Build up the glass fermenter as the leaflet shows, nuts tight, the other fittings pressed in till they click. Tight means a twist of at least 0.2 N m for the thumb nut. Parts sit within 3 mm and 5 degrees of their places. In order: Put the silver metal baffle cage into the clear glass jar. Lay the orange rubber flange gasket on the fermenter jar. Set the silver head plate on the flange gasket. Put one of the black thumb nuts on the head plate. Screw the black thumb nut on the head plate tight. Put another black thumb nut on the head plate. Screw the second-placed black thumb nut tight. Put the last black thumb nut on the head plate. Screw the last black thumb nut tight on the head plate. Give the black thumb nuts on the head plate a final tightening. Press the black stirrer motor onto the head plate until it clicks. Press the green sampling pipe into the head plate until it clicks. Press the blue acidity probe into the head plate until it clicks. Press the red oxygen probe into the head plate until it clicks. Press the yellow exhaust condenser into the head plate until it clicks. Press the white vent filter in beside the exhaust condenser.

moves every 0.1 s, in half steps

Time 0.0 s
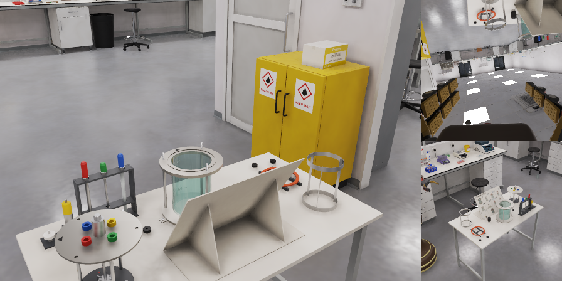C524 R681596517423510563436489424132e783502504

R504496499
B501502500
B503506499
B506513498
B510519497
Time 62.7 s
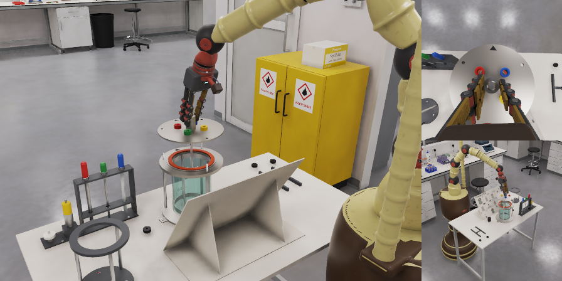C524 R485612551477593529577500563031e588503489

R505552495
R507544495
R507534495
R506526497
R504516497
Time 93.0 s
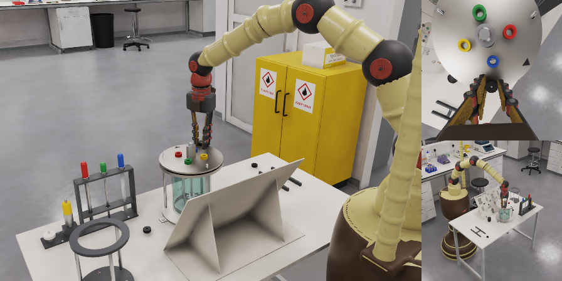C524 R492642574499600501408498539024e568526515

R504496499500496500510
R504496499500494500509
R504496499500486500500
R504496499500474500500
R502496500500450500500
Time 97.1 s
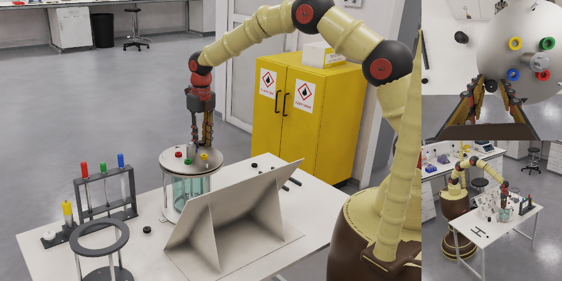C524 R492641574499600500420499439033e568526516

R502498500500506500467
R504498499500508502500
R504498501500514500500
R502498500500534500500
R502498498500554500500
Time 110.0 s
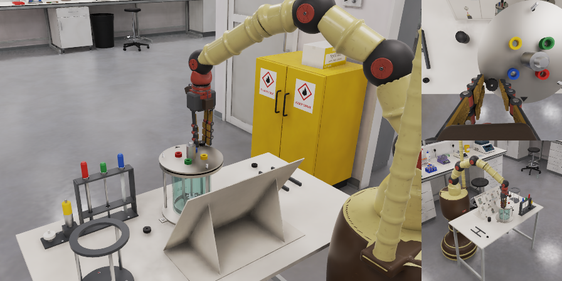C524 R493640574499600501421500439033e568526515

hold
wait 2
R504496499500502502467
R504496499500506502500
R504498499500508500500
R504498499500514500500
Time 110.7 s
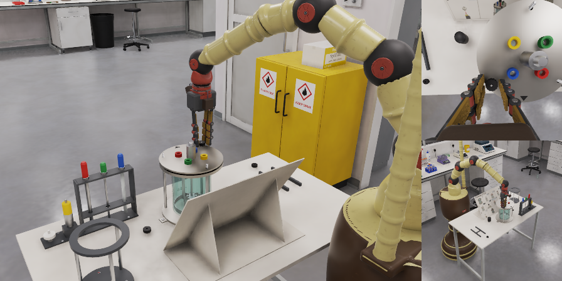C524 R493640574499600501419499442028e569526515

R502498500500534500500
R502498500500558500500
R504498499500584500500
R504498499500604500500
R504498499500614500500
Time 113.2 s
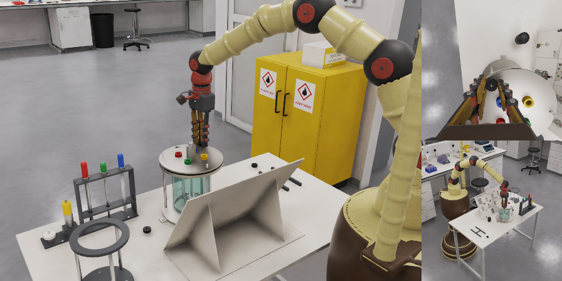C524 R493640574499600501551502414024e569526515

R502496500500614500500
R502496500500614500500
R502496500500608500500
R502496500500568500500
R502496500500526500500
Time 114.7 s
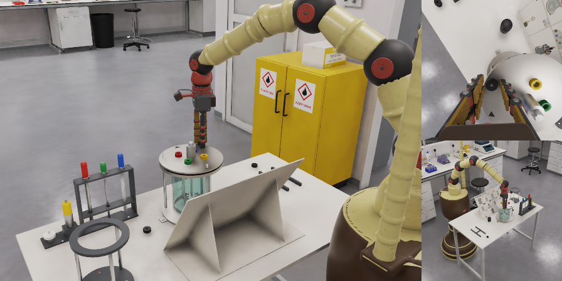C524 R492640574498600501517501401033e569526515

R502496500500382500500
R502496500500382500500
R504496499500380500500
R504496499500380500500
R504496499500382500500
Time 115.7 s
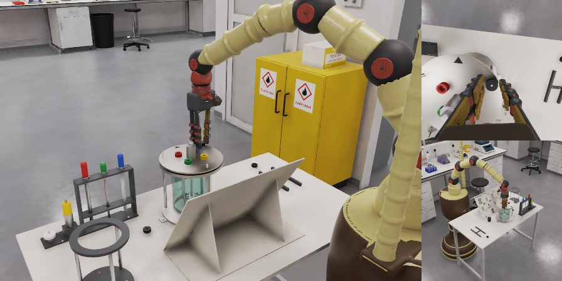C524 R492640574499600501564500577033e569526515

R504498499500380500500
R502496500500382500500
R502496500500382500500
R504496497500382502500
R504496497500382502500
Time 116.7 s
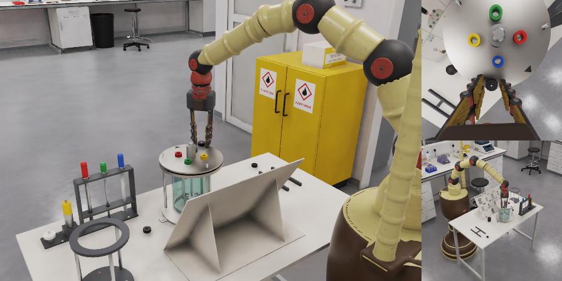C524 R492640574499600501400499509033e569526515

R504496499500382500500
R504496499500390500500
R502496500500430502500
R504496499500472502500
R504496499
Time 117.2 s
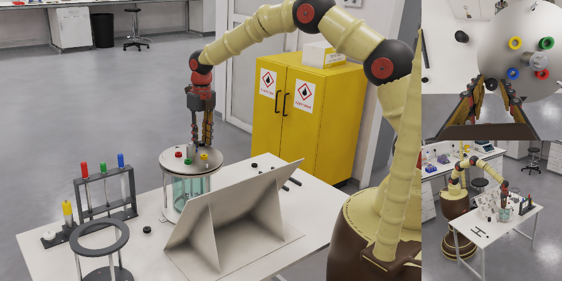C524 R492640574498600501421499438033e569526515

hold
R502496500500502500467
R504496499500504500500
R504496499500506500500
R504498499500508500500
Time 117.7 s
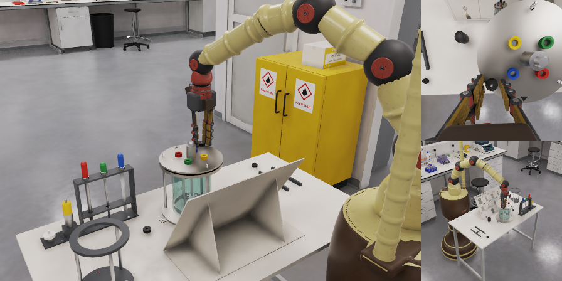C524 R493640574499600501419499441031e569526515

R502498500500514500500
R502498500500534500500
R504496499500558500500
R504496499500584500500
R504496499500604500500
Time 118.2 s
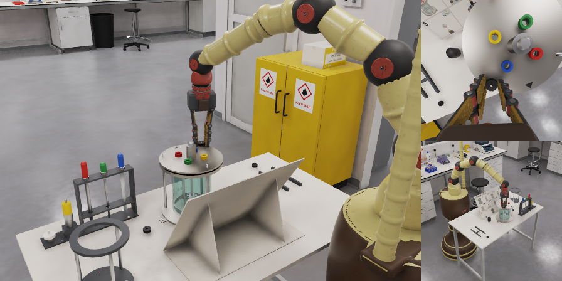C524 R492641574498600501403499478024e569526515

R504496499500614500500
R504496499500614500500
R504496499500614500500
R504496499500616498500
R504496499500616498500
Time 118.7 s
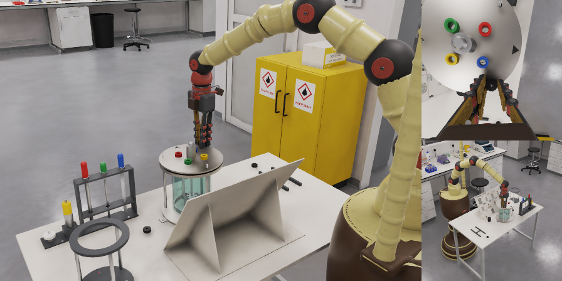C524 R492641574498600501440498580024e569526515

R504496499500614500500
R504496499498614500500
R504496499498616500500
R504496497498616500500
R504496497498614500500
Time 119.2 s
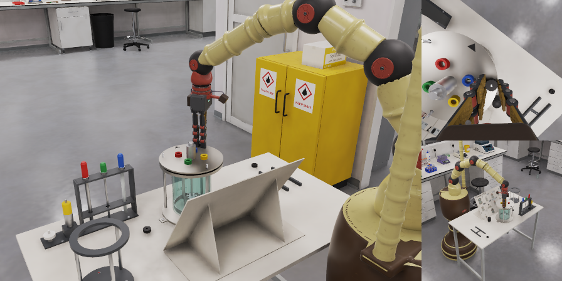C524 R493641574499600501539500592024e569526515

R504496497498614500500
R504496497500616500500
R502496498500616500500
R502496500498614500500
R502496500498614500500
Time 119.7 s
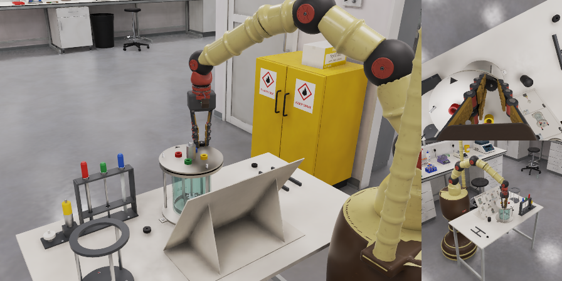C524 R493641574499600501599501512024e569526515

R502496500500616500500
R502496500500616500500
R502496500500616500500
R502496500500614500500
R502496500500614500500
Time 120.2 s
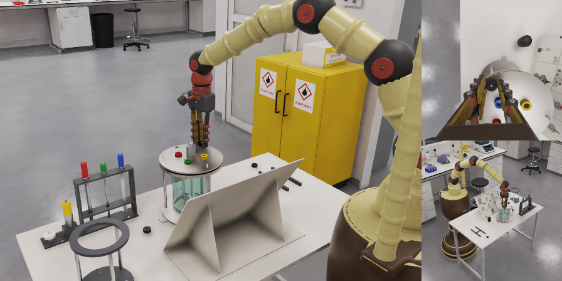C524 R493641574499600501560501420024e569526515

R502496500500616500500
R502496500500616500500
R502494500500614500500
R502494500500606500500
R502494500500568500500
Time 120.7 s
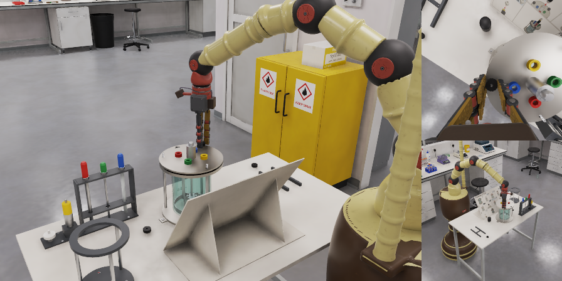C524 R493641574499600501472501404024e569526515

R502494500500526500500
hold
hold
R502494500500498500510
R502494500500494500509
R504494499500486500500
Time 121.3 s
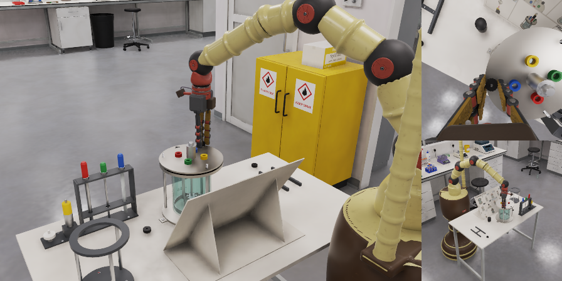C524 R492641574499600501463500407027e569526515

R504494499500472500500
R504496499500436500500
R504498499500402500500
R504498499500384500500
R504498499500382500500
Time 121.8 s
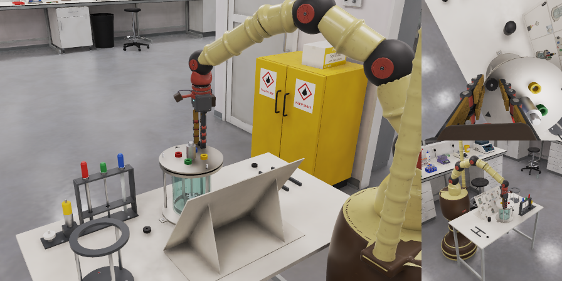C524 R492641574499600501537501407033e569526515

R504496499500382500500
R504496499500380500500
R504496499500380500500
R502496500498382500500
R502496500498382500500
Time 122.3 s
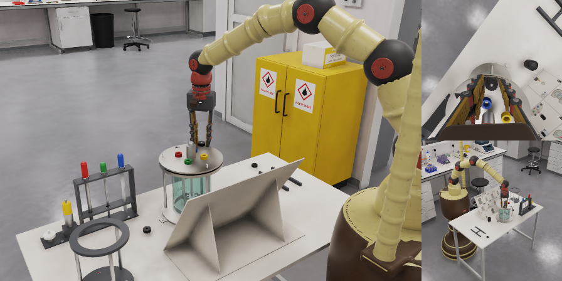C524 R492640574499600500599501489033e569526515

R502496500500382502500
R504498499500382502500
R504496499500382500500
R504496499500380500500
R502496500500380502500
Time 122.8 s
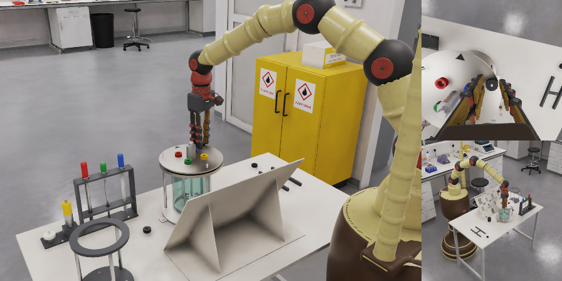C524 R492641574499600500556500583033e569526515

R504496499500382502500
R504496499502382500500
R504496499502382500500
R502496500500380500500
R502496500500380500500
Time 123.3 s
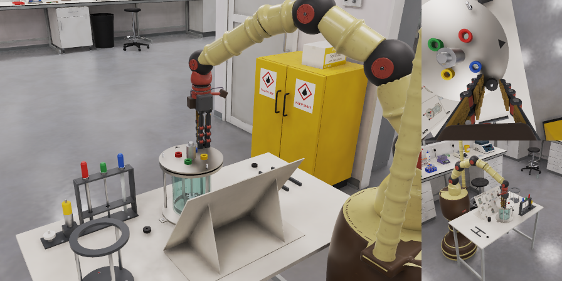C524 R492641574499600501452499588033e569526515

R502496500500382502500
R504496497500382502500
R504496499500382500500
R504496499500382500500
R502496500500382500500
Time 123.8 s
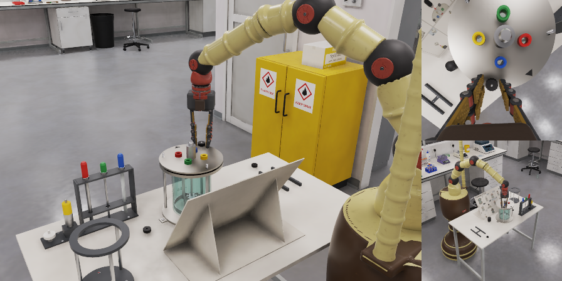C524 R492641574499600501400499499033e569526515

R504496499500380502500
R504496499500388502500
R504496499500430500500
R502496500500474500500
hold
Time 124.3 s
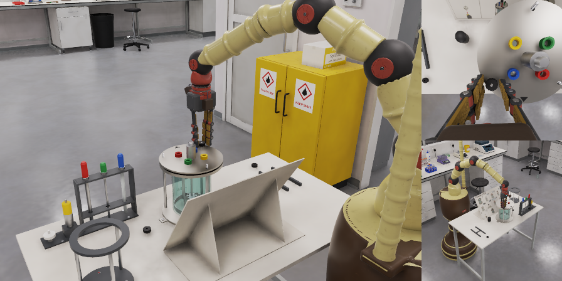C524 R492641574499600501421499439033e568526515

hold
R504496499500504500467
R504496499500506500500
R504498499500508500500
R504498499500512500500
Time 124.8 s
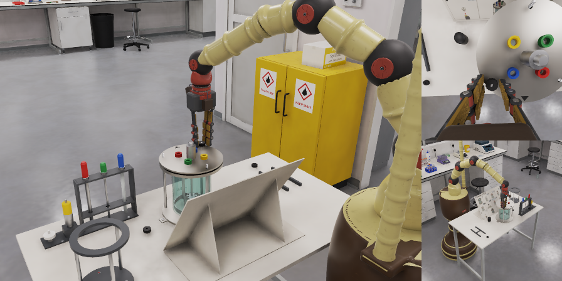C524 R493641574499600501418499443031e568526515

R504498499500534500500
R502496500500558500500
R504496499500586500500
R504496499500604500500
R504496499500612500500
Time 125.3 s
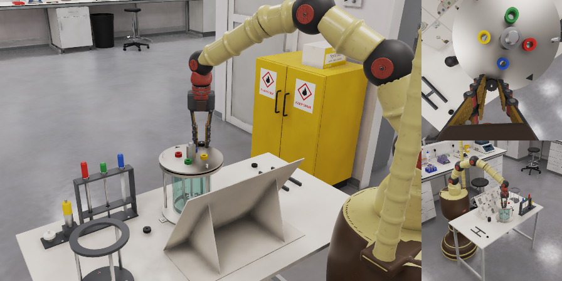C524 R492641574499600500400499509024e569526515

R504496499500614500500
R504496499500616500500
R504496499500616500500
R504496499500614500500
R504496499500614498500
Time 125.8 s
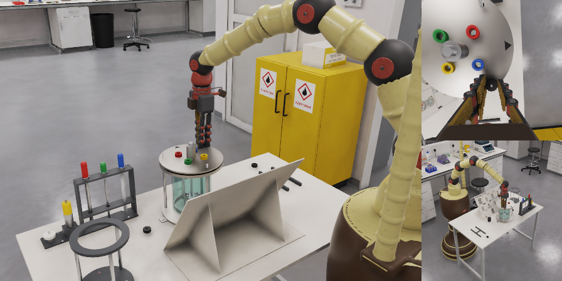C524 R492641574498600501458498591024e569526515

R504496499500614498500
R504496499500614500500
R504494497500614500500
R504494497500616500500
R504494497500616500500
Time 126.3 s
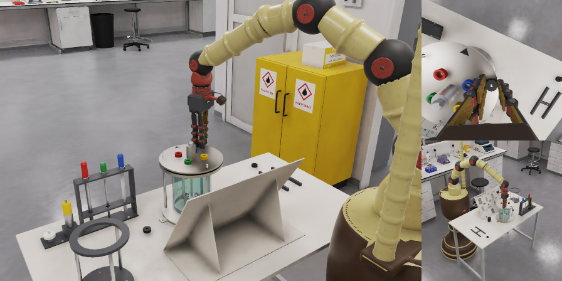C524 R493641574499600501549500587024e569526515

R504494497500614500500
R502494500500614500500
R502494500500614500500
R502494500500616500500
R502494500500610500500
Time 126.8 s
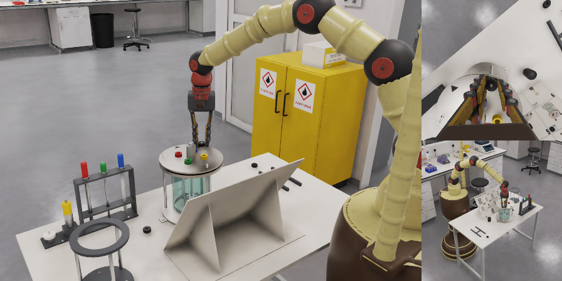C524 R493641574499600501600501491024e569526515

R502494500500584500500
R502494500500556500500
R504496499500488500500
hold
hold
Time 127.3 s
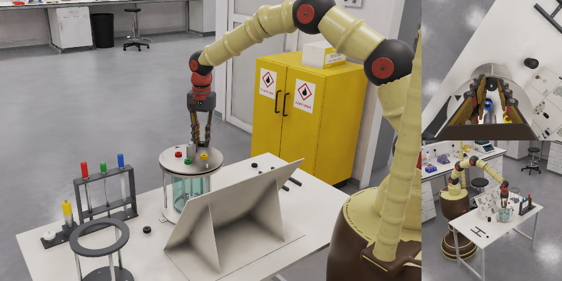C524 R493641574499600501596502474024e569526515

hold
hold
R504496499500500500512
hold
hold
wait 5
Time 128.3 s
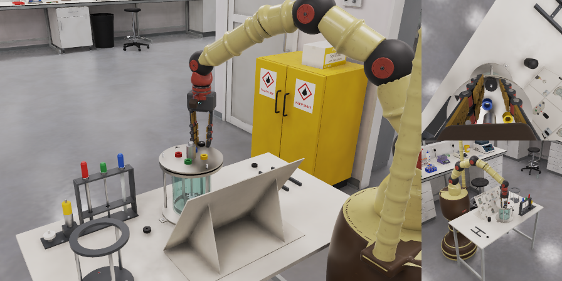C524 R493641574499600501597501474034e569526515

hold
hold
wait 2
R504462501500498500508
R507430507500492502500
R520420523505478505500
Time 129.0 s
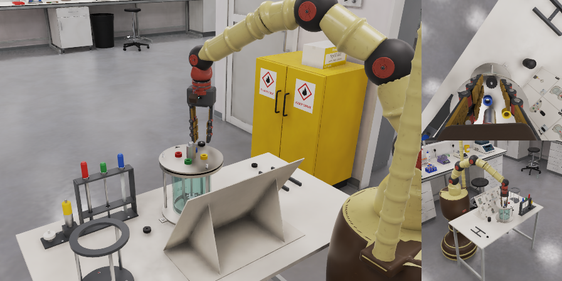C524 R493634575498600501597502476037e571524514

R538444535507464507500
R544474546512456510500
R542502548516454512500
R540518546522454513500
R539522544526456512500
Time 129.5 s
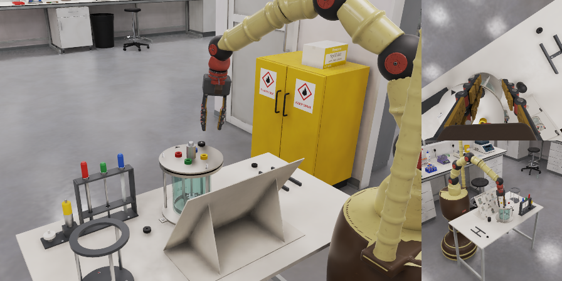C524 R503630586487599512598511515044e581517513

R541526540528458512500
R541530542530458509500
R541536544531458505500
R542538546531458501500
R544542548525458494500
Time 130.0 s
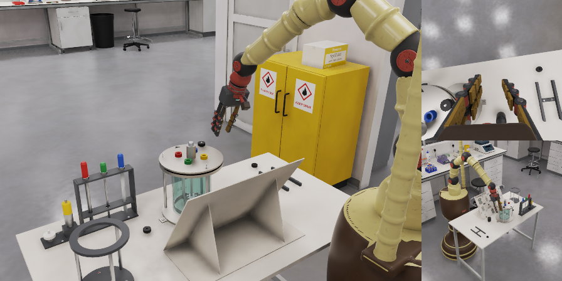C524 R512638596475593528586508550044e589516513

R546542549522456488500
R548546549520456483500
R548546547515456481500
R546544547511456478500
R546540547506456475500
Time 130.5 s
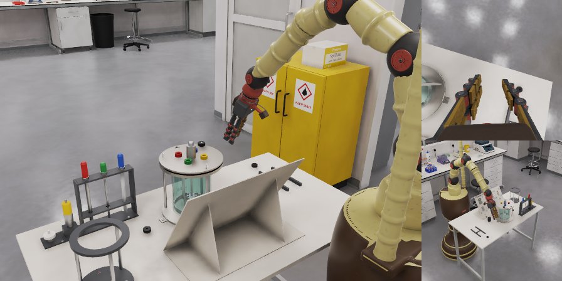C524 R525651611475591533555486582044e590522523

R544540546500456474500
R543538542492458473500
R543538540485460472500
R541536540484460474500
R540538538482460476500
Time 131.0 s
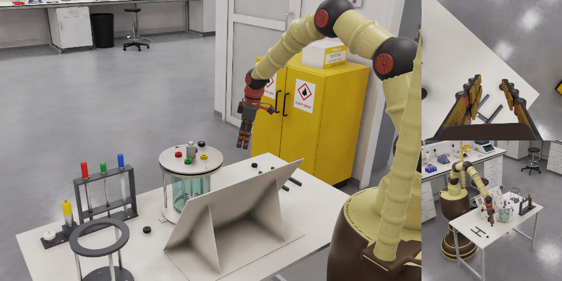C524 R534661621487597519520483597044e588533537

R542538538480458479500
R543544540481456485500
R541552540484456488500
R534558533491466493500
R524554523498476498500
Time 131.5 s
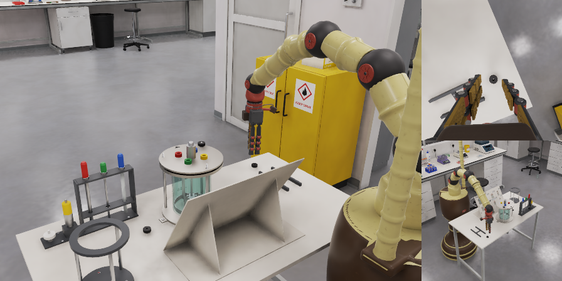C524 R545674632499600500479500598044e586551553

R513532508500488500500
hold
R500494498
hold
hold
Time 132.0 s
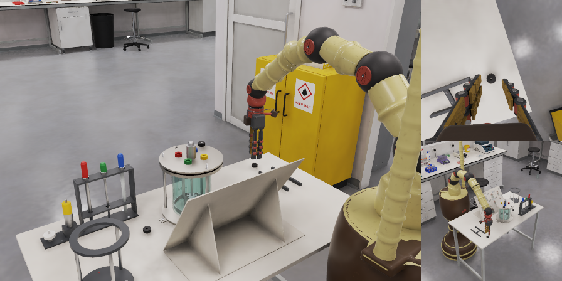C524 R547680634500600500472500596044e587555555

hold
R500498498
hold
hold
R500496498
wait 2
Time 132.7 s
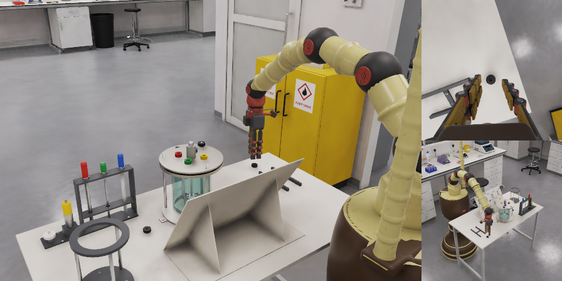C524 R547681634500600500472500596044e586555555

R508526497
R514554496502500500500
R512564496
R504546499
R502524498
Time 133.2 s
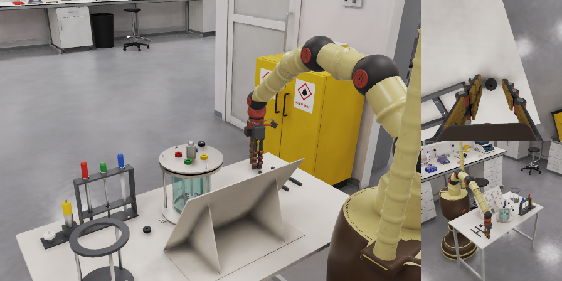C524 R548693634500600500472500596044e586562557

hold
R502494498
hold
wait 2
R500496498500500500460
R502496498500500500460
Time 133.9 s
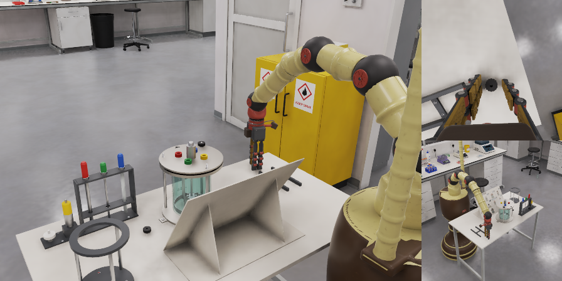C524 R548693634500600500472500596044e586562558

R502496498500500500460
hold
hold
R502496498500500500462
hold
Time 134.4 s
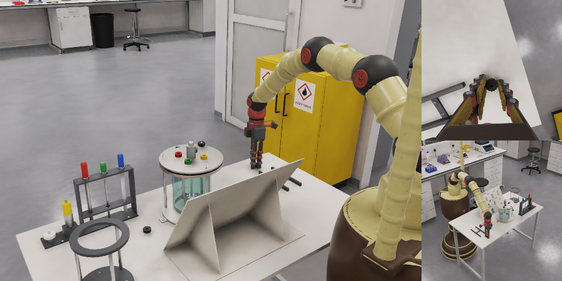C524 R548693634500600500472500596025e586562558

hold
hold
hold
hold
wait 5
R499458496502498502500
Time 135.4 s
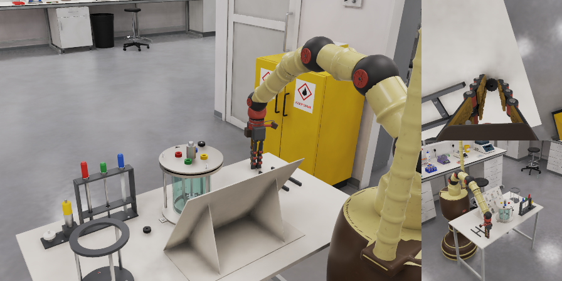C524 R548693634500600500472500596024e586562558

R496420490505494503500
R489392480513488508500
R484396464524480510500
R479404455532474513500
R473416447535470515500
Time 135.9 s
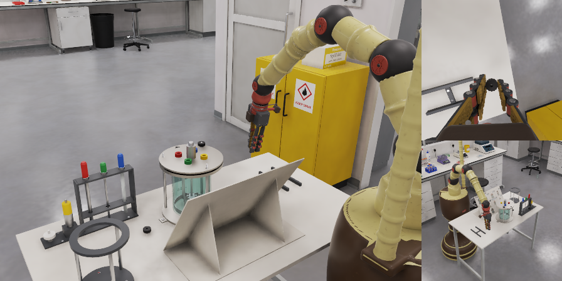C524 R544668626490597520458478588024e590538542

R470428440534466513500
R468432436532460509500
R464436425524456500500
R461440417515452494500
R458446412511450490500
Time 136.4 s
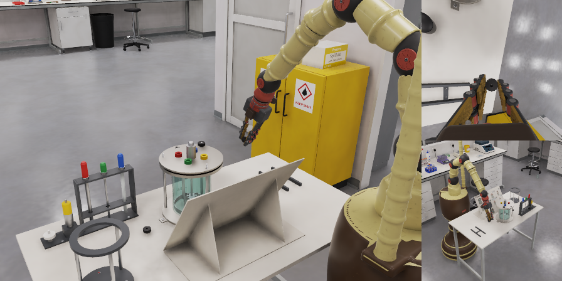C524 R534651607476590536429459557024e594520520

R457450410506450489500
R457456408506448487500
R457458408506448487500
R457460408506448487500
R457460408506448489500
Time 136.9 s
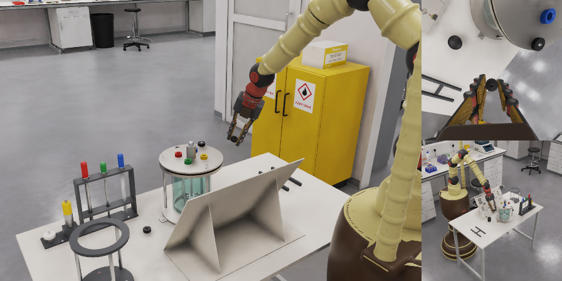C524 R522641583472591531407466515024e596511505

R457462408506448489500
R459462407504448487500
R460462413497450482500
R463466419490454477500
R466468424485456472500
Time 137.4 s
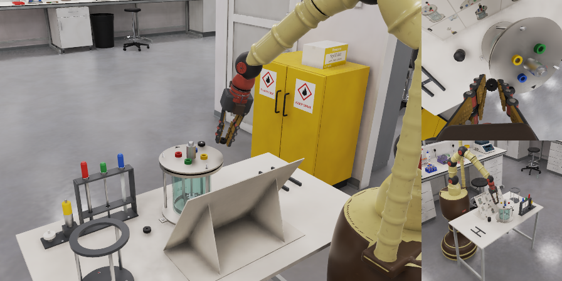C524 R512633562474594521405479476024e596506495

R468468428485456470500
R470468428483458470500
R470470426483458470500
R467472422486456474500
R465478422489454481500
